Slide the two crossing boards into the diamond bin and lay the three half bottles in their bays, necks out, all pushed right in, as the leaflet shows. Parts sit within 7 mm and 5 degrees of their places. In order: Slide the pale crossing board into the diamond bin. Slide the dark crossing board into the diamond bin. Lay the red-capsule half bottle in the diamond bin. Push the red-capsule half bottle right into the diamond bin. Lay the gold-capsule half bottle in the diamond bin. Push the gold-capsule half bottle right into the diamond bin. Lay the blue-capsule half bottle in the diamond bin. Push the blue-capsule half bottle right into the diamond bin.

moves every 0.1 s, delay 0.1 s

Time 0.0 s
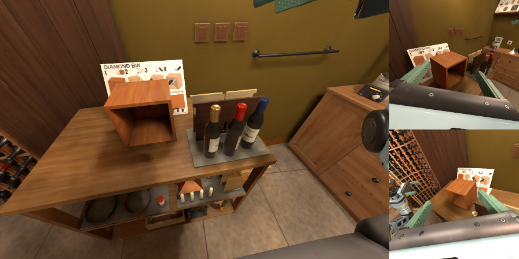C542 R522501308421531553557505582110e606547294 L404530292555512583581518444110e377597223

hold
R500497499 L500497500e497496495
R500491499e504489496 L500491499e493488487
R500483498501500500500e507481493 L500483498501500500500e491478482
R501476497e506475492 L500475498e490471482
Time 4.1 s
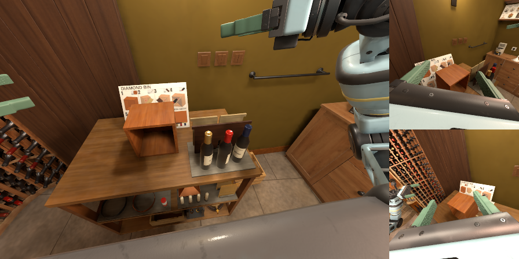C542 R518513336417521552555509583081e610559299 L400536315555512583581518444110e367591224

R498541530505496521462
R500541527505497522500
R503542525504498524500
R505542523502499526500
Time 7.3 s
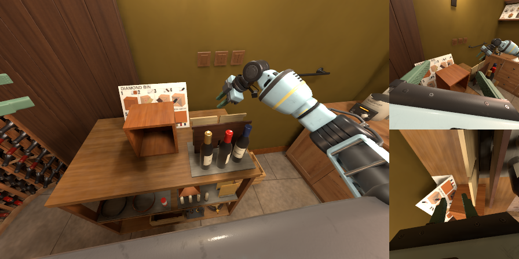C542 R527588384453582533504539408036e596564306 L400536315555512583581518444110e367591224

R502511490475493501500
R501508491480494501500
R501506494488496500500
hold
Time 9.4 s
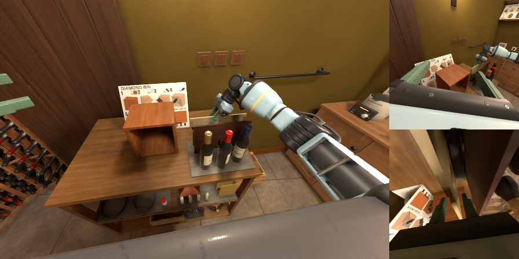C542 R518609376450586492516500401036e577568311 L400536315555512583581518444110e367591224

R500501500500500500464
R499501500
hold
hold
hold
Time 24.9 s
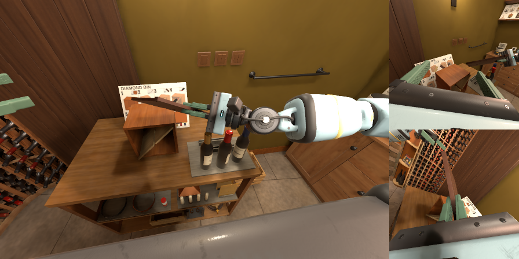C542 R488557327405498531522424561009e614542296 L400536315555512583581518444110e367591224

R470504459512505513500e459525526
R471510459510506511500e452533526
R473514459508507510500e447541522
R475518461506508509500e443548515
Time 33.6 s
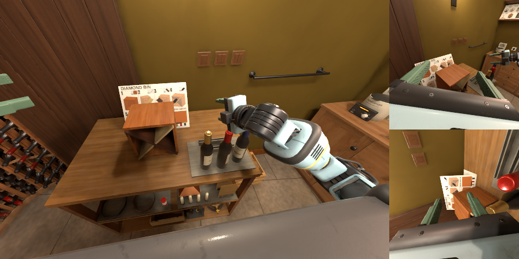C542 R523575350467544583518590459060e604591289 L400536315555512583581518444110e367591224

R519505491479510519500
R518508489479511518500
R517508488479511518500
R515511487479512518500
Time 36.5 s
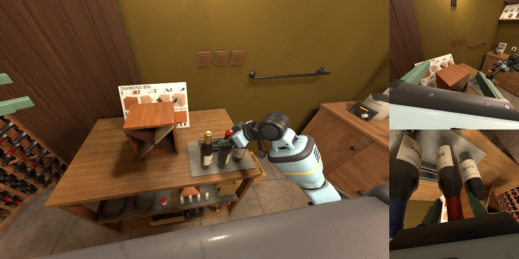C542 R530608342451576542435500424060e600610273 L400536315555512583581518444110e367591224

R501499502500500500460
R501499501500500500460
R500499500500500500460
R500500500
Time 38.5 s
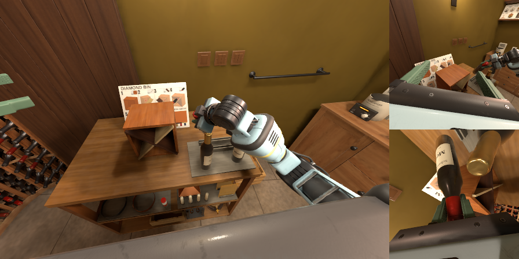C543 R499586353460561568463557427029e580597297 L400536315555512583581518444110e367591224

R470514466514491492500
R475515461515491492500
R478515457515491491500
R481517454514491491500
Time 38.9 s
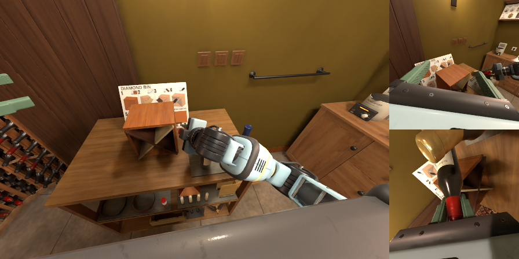C543 R485593337457550575483577439029e576602294 L400536315555512583581518444110e367591224

R483517452513491491500
R484517452513490491500
R484516454514489491500
R483515459514489491500
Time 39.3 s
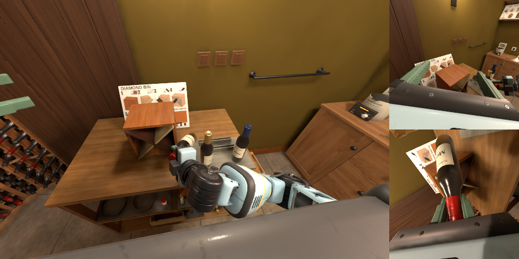C543 R478601316452541578501589454029e574608289 L400536315555512583581518444110e367591224

R482514464513489492500
R479512471513489493500e492502500
R477511477514488493500
R476510484515488493500
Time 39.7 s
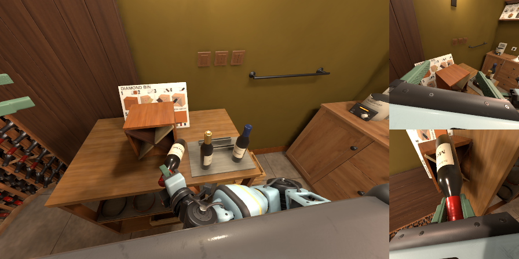C542 R471607303445534576515594469029e571611286 L400536315555512583581518444110e367591224

R475509490515489493500
R474508496514489493500
R474507501514489494500
R478506504513491495500
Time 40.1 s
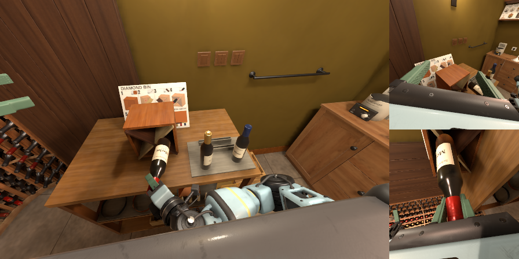C542 R459612298433525570529595494029e567609288 L400536315555512583581518444110e367591224

R483503504511493496500e492491510
R491501503507496498500e495494507
R497499502e498498502
R500498501e499500500
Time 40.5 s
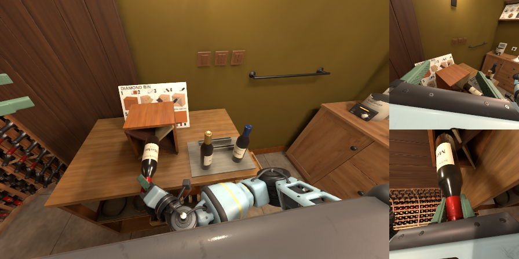C543 R452614299427521565534594507029e564606292 L400536315555512583581518444110e367591224

hold
hold
hold
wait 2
R500497500504500500500
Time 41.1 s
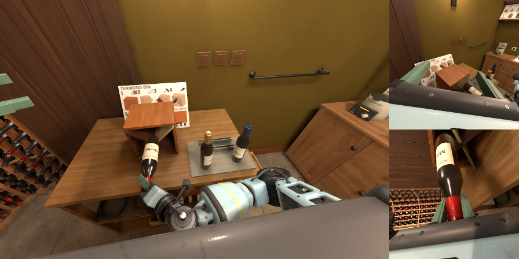C543 R452614299428521566534594507029e564606292 L400536314555512583581518444110e367591224

hold
hold
hold
R499499502502499501500
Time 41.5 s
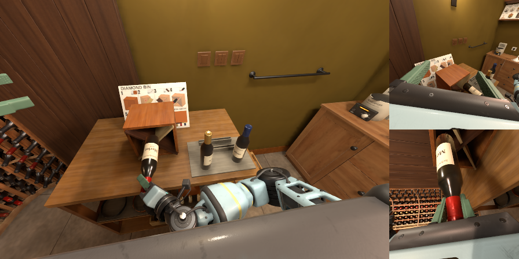C543 R452614299428521566534594508029e563606292 L400536315555512583581518444110e367591224

R498499504502498501500
R499499505502498500500
hold
hold
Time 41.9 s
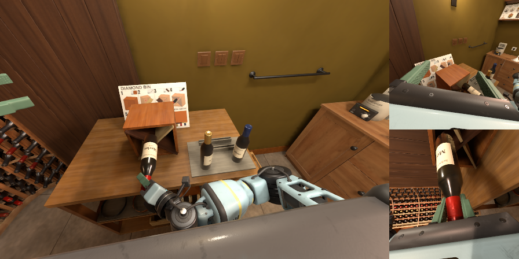C543 R452614301426521564534594508029e564605293 L400536314555512583581518444110e367591224

R500498500503500501500
hold
hold
R499498508
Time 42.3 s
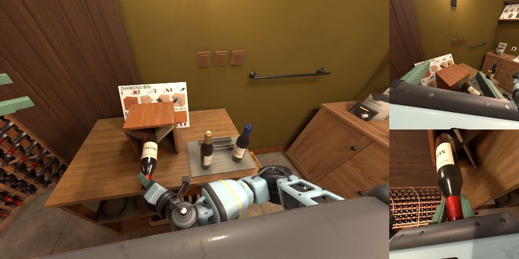C542 R452614301426521564533594508029e564605293 L400536315555512583581518444110e367591224

R498498517
R497498522
R497499523
R496498529
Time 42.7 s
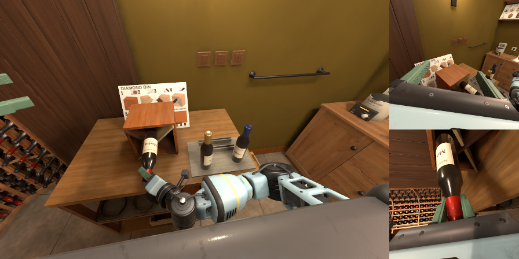C543 R450614308426521564533594508029e565603295 L400536314555512583581518444110e367591224

R495498537e500485512
R494497542e498483512
R494498543503500500500e497486510
R494497543e495489508
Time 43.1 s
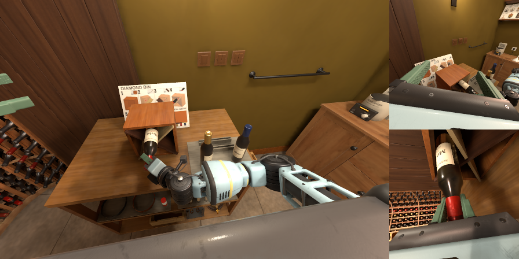C543 R448615322425521563533594508029e565597299 L400536315555512583581518444110e367591224

R494498542
R494498540
R495500534
R498505522
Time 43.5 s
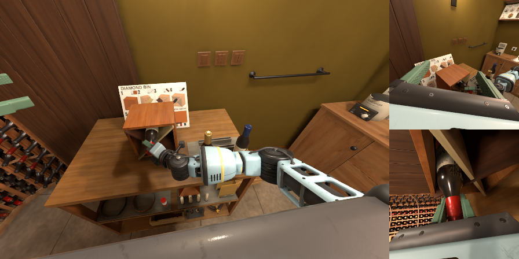C543 R445615342425521563533594508029e562592302 L400536315555512583581518444110e367591224

R499507510
R500505503
R500501501
hold
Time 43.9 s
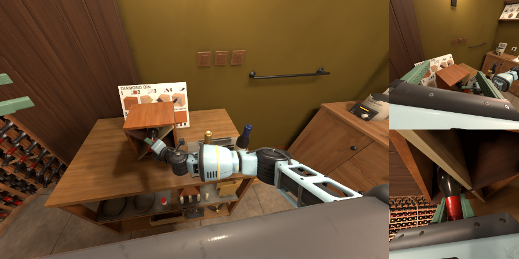C543 R444618346426521563534594509029e560593302 L400536315555512583581518444110e367591224

hold
hold
R500499500500500500521
hold
hold
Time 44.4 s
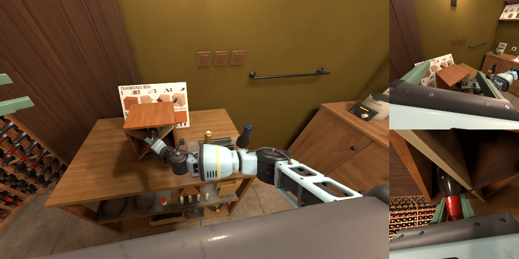C542 R444617347426521563534594508038e560592302 L400536315555512583581518444110e367591224

hold
R502501494
R503500483
R505500472
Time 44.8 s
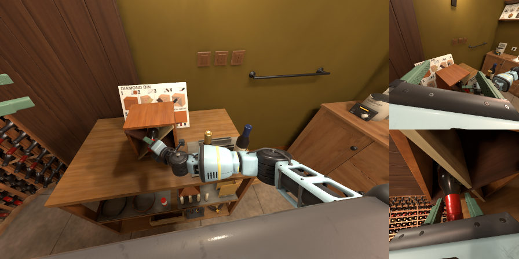C543 R444618345426521563533594509050e561593302 L400536315555512583581518444110e367591224

R505500466
R505501467
R504500473e504506495
R503501482e502503498
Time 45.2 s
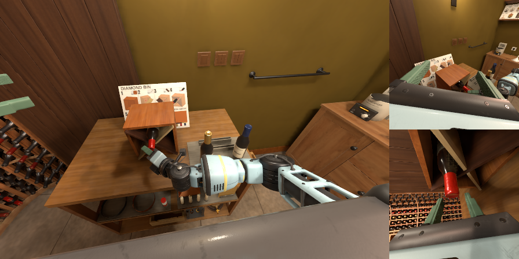C542 R447618331426521563533594509050e564597299 L400536315555512583581518444110e367591224

R501500491
hold
hold
hold
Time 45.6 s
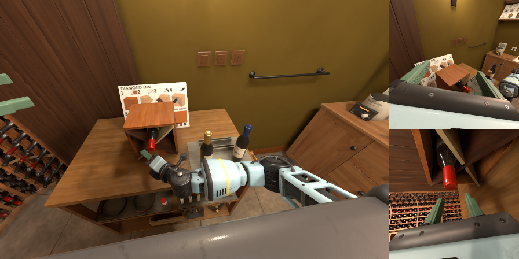C542 R447618327426521563533594509050e565598299 L400536315555512583581518444110e367591224

hold
R500500500500500500460
R500500500500500500460
R500500500500500500460
hold
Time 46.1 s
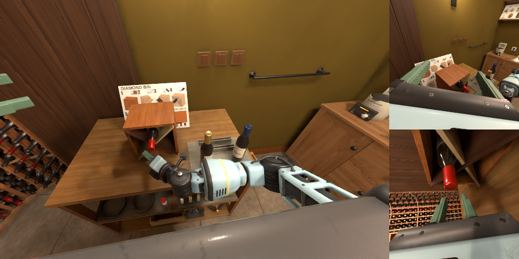C542 R447618327426521563533594509026e564598299 L400536315555512583581518444110e367591224

hold
hold
R502498503
R505494508
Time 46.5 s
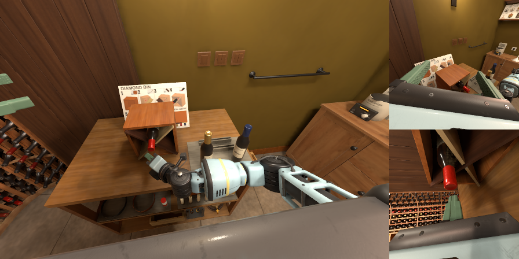C542 R447618327426521563533594509000e564598299 L400536315555512583581518444110e367591224

R505493514
R502496518
R500499518
R499499516
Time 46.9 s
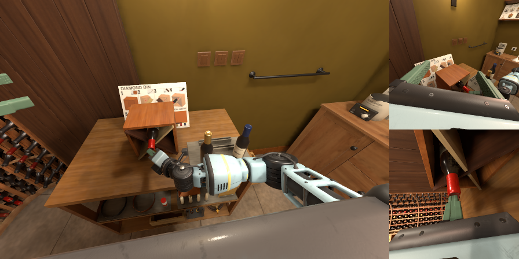C542 R449616332425521563533594509000e566595300 L400536315555512583581518444110e367591224

R499499512
R500499507
hold
hold
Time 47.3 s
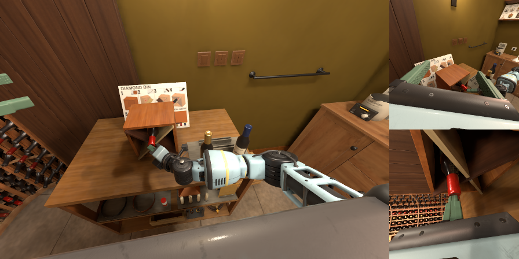C542 R448616337425521563533594509000e565594301 L400536315555512583581518444110e367591224

hold
hold
R503500486500500500540
R506500469500501500540
R511499457497501501540e509511491
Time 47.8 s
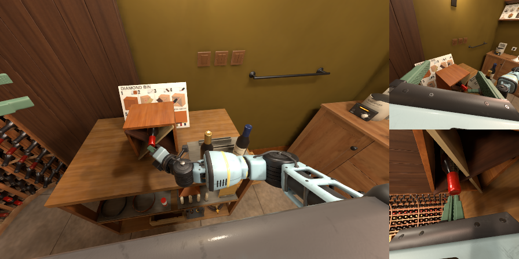C543 R449616333425521563533594508009e566594301 L400536315555512583581518444110e367591224

R516495456494502503540e512509492
R524489467488505505529
R530486482483507506500
R532483497482508507500
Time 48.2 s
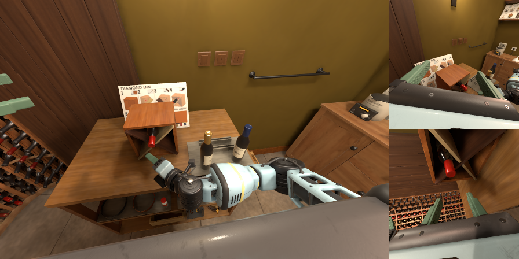C542 R456613318427524564530595498059e572599298 L400536315555512583581518444110e367591224

R531483506481508507500
R530483512481508507500
R529482515482509507500
R528483516482510507500
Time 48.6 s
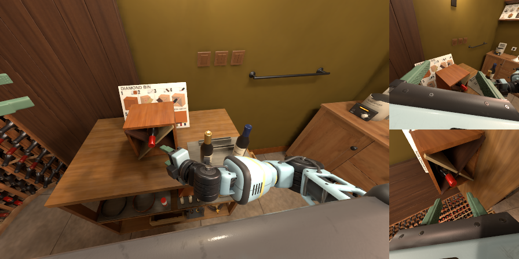C542 R471605320433537564517592465060e582596297 L400536315555512583581518444110e367591224

R528483516482510508500e520484503
R528483516482510508500e520483502
R527483516482510507500
R527484515483511507500
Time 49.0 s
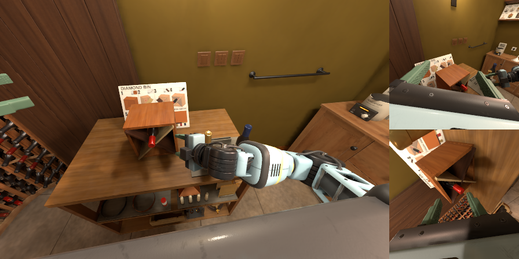C542 R482599327437546563502582443060e591590297 L400536315555512583581518444110e367591224

R526484513483511507500
R526485511483511507500
R527486510483511507500
R527488508484512507500
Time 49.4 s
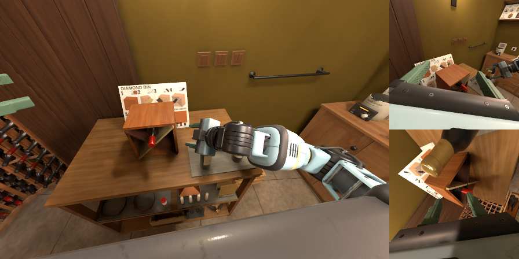C542 R494591333443557559481561423060e598585297 L400536315555512583581518444110e367591224

R526489506484512507500
R526491503483512507500
R526494501483513507500
R525498499484513506500
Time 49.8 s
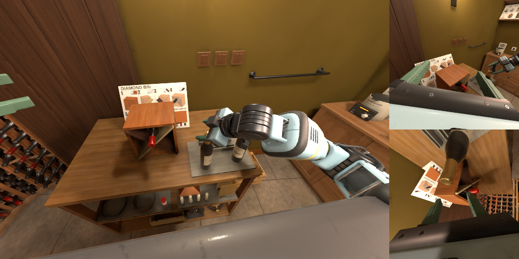C542 R504587335446564555464541416060e604581295 L400536315555512583581518444110e367591224

R524501497484512506500
R523504495484512506500
R522507494484512506500
R518507494486510505500
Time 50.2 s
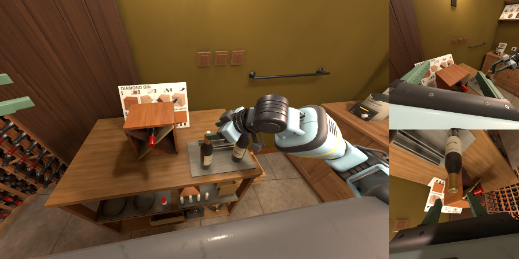C542 R516588333450573547443513419060e611580292 L400536315555512583581518444110e367591224

R513506495489508504500
R508504497494505502500
hold
hold
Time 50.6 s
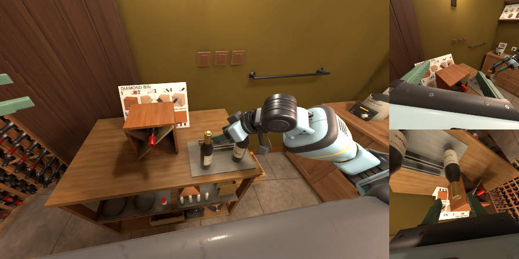C542 R521590332451576542435500424060e615580288 L400536315555512583581518444110e367591224

hold
hold
hold
R500501500
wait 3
R493510505
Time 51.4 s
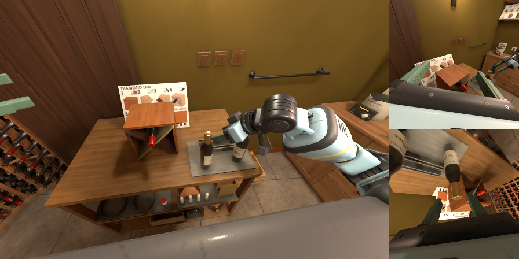C542 R521590332451576542435500424060e615580288 L400536315555512583581518444110e367591224

R487521509
R484526511
R485524512
R485522511
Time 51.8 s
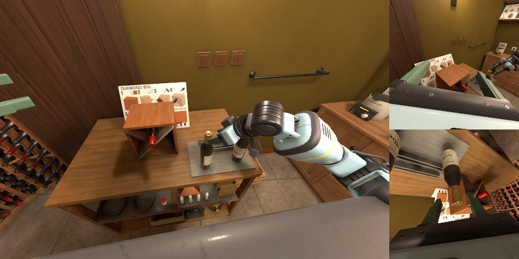C542 R517596334451577542435500424060e611584289 L400536315555512583581518444110e367591224

R487520510
R489518510
R490516509
R494509505
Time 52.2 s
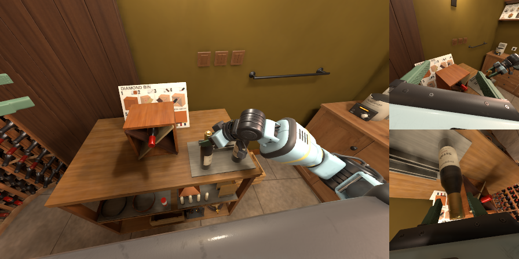C542 R511606339451577542435500424060e606589290 L400536315555512583581518444110e367591224

R498503502
hold
hold
hold
R500500500500500500460
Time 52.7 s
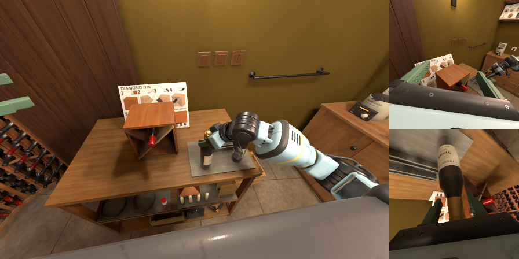C542 R509609341451576542435500424060e604590290 L400536315555512583581518444110e367591224

R500500500500500500460
R500500500500500500460
R500500500500500500460
hold
